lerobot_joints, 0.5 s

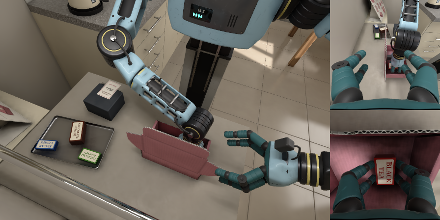R joints 66 2 -101 75 69 -74 -11, 405 58 27, 0 -1 -100, 0 100 -1, 39, tips 19 -27 131, 19 28 131, -19 28 131, -19 -27 131. L joints 67 65 -76 97 138 -61 12, 473 148 261, -2 -87 -50, -100 0 3, 80, tips 19 48 131, 19 -48 131, -19 -48 131, -19 48 131. Torso joints 732. Base. Camera 684 50 666, -56 -17 -81, -37 93 5
{"right_j1.pos": 66.0, "right_j2.pos": 2.3, "right_j3.pos": -100.6, "right_j4.pos": 75.5, "right_j5.pos": 68.7, "right_j6.pos": -74.0, "right_j7.pos": -11.3, "right_grip.pos": 35, "right_thumb_x.pos": 18.6, "right_thumb_y.pos": -27.5, "right_thumb_z.pos": 130.6, "right_index_x.pos": 18.6, "right_index_y.pos": 28.1, "right_index_z.pos": 131.2, "right_middle_x.pos": -18.6, "right_middle_y.pos": 28.2, "right_middle_z.pos": 131.1, "right_ring_x.pos": -18.6, "right_ring_y.pos": -27.4, "right_ring_z.pos": 130.8, "left_j1.pos": 66.8, "left_j2.pos": 64.8, "left_j3.pos": -76.2, "left_j4.pos": 97.0, "left_j5.pos": 138.3, "left_j6.pos": -60.7, "left_j7.pos": 12.4, "left_grip.pos": 72, "left_thumb_x.pos": 18.6, "left_thumb_y.pos": 48.1, "left_thumb_z.pos": 131.2, "left_index_x.pos": 18.6, "left_index_y.pos": -48.2, "left_index_z.pos": 130.8, "left_middle_x.pos": -18.6, "left_middle_y.pos": -48.4, "left_middle_z.pos": 131.3, "left_ring_x.pos": -18.6, "left_ring_y.pos": 47.7, "left_ring_z.pos": 131.4, "t1.pos": 731.7, "forward.pos": 0.0, "left.pos": 0.0, "turn_left.pos": 0.0}

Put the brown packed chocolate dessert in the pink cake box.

{"right_j1.pos": 72.6, "right_j2.pos": 11.2, "right_j3.pos": -98.4, "right_j4.pos": 91.2, "right_j5.pos": 72.2, "right_j6.pos": -79.3, "right_j7.pos": -10.1, "right_grip.pos": 64, "right_thumb_x.pos": 18.6, "right_thumb_y.pos": -43.6, "right_thumb_z.pos": 130.8, "right_index_x.pos": 18.6, "right_index_y.pos": 44.2, "right_index_z.pos": 131.4, "right_middle_x.pos": -18.6, "right_middle_y.pos": 44.1, "right_middle_z.pos": 131.4, "right_ring_x.pos": -18.6, "right_ring_y.pos": -44.4, "right_ring_z.pos": 130.8, "left_j1.pos": 66.7, "left_j2.pos": 64.7, "left_j3.pos": -76.3, "left_j4.pos": 97.1, "left_j5.pos": 138.3, "left_j6.pos": -60.5, "left_j7.pos": 12.4, "left_grip.pos": 72, "left_thumb_x.pos": 18.6, "left_thumb_y.pos": 48.4, "left_thumb_z.pos": 130.4, "left_index_x.pos": 18.6, "left_index_y.pos": -48.5, "left_index_z.pos": 130.8, "left_middle_x.pos": -18.6, "left_middle_y.pos": -48.3, "left_middle_z.pos": 131.3, "left_ring_x.pos": -18.6, "left_ring_y.pos": 47.8, "left_ring_z.pos": 131.4, "t1.pos": 732.9, "forward.pos": 0.2, "left.pos": -0.1, "turn_left.pos": 0.0}
